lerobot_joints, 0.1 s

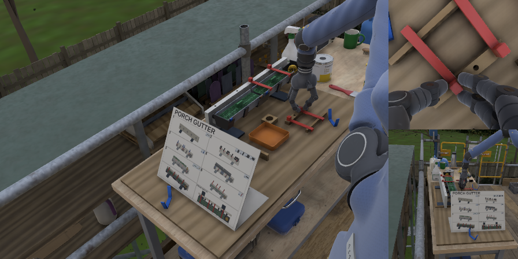R joints 36 124 -89 91 -41 28 64, 105 -1025 57, 3 2 -100, 99 11 3, 15, tips 0 -20 177, 15 17 178, -15 18 178. Torso joints 690. Base. Camera 348 389 1050, 15 -78 -61, -99 -9 -13
{"j1.pos": 35.9, "j2.pos": 124.4, "j3.pos": -88.5, "j4.pos": 91.4, "j5.pos": -40.6, "j6.pos": 27.6, "j7.pos": 63.7, "grip.pos": 10, "thumb_x.pos": 0.0, "thumb_y.pos": -20.1, "thumb_z.pos": 176.8, "index_x.pos": 15.2, "index_y.pos": 16.7, "index_z.pos": 178.0, "middle_x.pos": -15.2, "middle_y.pos": 17.7, "middle_z.pos": 178.4, "t1.pos": 690.4, "forward.pos": 0.0, "left.pos": 0.0, "turn_left.pos": 0.0}

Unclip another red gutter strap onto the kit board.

{"j1.pos": 35.9, "j2.pos": 124.4, "j3.pos": -88.5, "j4.pos": 91.4, "j5.pos": -40.6, "j6.pos": 27.6, "j7.pos": 63.7, "grip.pos": 15, "thumb_x.pos": 0.0, "thumb_y.pos": -24.1, "thumb_z.pos": 176.8, "index_x.pos": 15.2, "index_y.pos": 21.8, "index_z.pos": 178.1, "middle_x.pos": -15.2, "middle_y.pos": 22.4, "middle_z.pos": 178.4, "t1.pos": 690.4, "forward.pos": 0.0, "left.pos": 0.0, "turn_left.pos": 0.0}
